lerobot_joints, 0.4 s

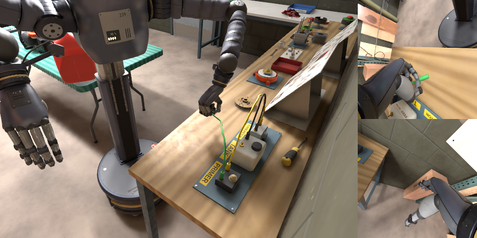R joints -26 121 19 115 82 -42 51, 523 -342 271, 0 0 -100, 100 0 0, 96, tips 15 -12 123, 21 106 124, 4 106 125, -13 107 122, -28 104 102. L joints 82 58 -106 107 96 -47 -74, 475 211 66, 34 12 -93, 32 92 24, 0, tips 18 -36 107, 19 -52 108, 7 -44 67, -10 -41 60, -22 -40 54. Torso joints 767. Base. Camera 977 -294 626, -64 43 -63, 56 83 0
{"right_j1.pos": -26.2, "right_j2.pos": 120.9, "right_j3.pos": 19.3, "right_j4.pos": 115.4, "right_j5.pos": 81.7, "right_j6.pos": -41.8, "right_j7.pos": 51.3, "right_grip.pos": 100, "right_thumb_x.pos": 14.9, "right_thumb_y.pos": -12.0, "right_thumb_z.pos": 123.1, "right_index_x.pos": 21.1, "right_index_y.pos": 105.6, "right_index_z.pos": 124.2, "right_middle_x.pos": 3.9, "right_middle_y.pos": 106.3, "right_middle_z.pos": 125.3, "right_ring_x.pos": -12.5, "right_ring_y.pos": 106.7, "right_ring_z.pos": 121.6, "right_little_x.pos": -28.1, "right_little_y.pos": 104.3, "right_little_z.pos": 102.2, "left_j1.pos": 82.2, "left_j2.pos": 57.7, "left_j3.pos": -105.6, "left_j4.pos": 107.0, "left_j5.pos": 96.5, "left_j6.pos": -46.9, "left_j7.pos": -74.1, "left_grip.pos": 0, "left_thumb_x.pos": 17.7, "left_thumb_y.pos": -36.0, "left_thumb_z.pos": 106.9, "left_index_x.pos": 19.0, "left_index_y.pos": -51.7, "left_index_z.pos": 108.4, "left_middle_x.pos": 6.7, "left_middle_y.pos": -43.6, "left_middle_z.pos": 67.3, "left_ring_x.pos": -9.9, "left_ring_y.pos": -41.2, "left_ring_z.pos": 59.9, "left_little_x.pos": -21.6, "left_little_y.pos": -40.2, "left_little_z.pos": 54.1, "t1.pos": 766.8, "forward.pos": 0.0, "left.pos": 0.0, "turn_left.pos": 0.0}

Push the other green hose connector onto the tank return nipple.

{"right_j1.pos": -26.3, "right_j2.pos": 120.9, "right_j3.pos": 19.3, "right_j4.pos": 115.4, "right_j5.pos": 81.7, "right_j6.pos": -41.8, "right_j7.pos": 51.3, "right_grip.pos": 100, "right_thumb_x.pos": 14.9, "right_thumb_y.pos": -12.0, "right_thumb_z.pos": 123.1, "right_index_x.pos": 21.1, "right_index_y.pos": 105.6, "right_index_z.pos": 124.2, "right_middle_x.pos": 3.9, "right_middle_y.pos": 106.3, "right_middle_z.pos": 125.3, "right_ring_x.pos": -12.6, "right_ring_y.pos": 106.7, "right_ring_z.pos": 121.6, "right_little_x.pos": -28.2, "right_little_y.pos": 104.3, "right_little_z.pos": 102.2, "left_j1.pos": 84.4, "left_j2.pos": 57.6, "left_j3.pos": -104.0, "left_j4.pos": 108.9, "left_j5.pos": 89.8, "left_j6.pos": -44.0, "left_j7.pos": -65.7, "left_grip.pos": 0, "left_thumb_x.pos": 17.7, "left_thumb_y.pos": -43.0, "left_thumb_z.pos": 103.9, "left_index_x.pos": 20.0, "left_index_y.pos": -45.7, "left_index_z.pos": 104.5, "left_middle_x.pos": 6.7, "left_middle_y.pos": -43.6, "left_middle_z.pos": 64.1, "left_ring_x.pos": -9.9, "left_ring_y.pos": -42.5, "left_ring_z.pos": 56.5, "left_little_x.pos": -21.7, "left_little_y.pos": -41.2, "left_little_z.pos": 52.0, "t1.pos": 766.8, "forward.pos": 0.0, "left.pos": 0.0, "turn_left.pos": 0.0}
